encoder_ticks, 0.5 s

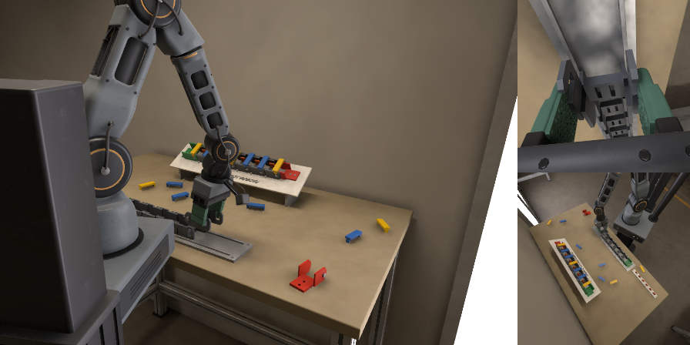R joints 43 17 141 17 32 -126, 271 -156 78, 0 21 -98, -93 37 8, 55. Torso joints 566. Base. Camera -558 -397 489, 94 13 -33, 15 -99 3
2535,2238,3651,2242,2407,617,55,566,0,0,2048

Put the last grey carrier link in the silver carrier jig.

2540,2262,3639,2246,2396,607,46,566,0,0,2048
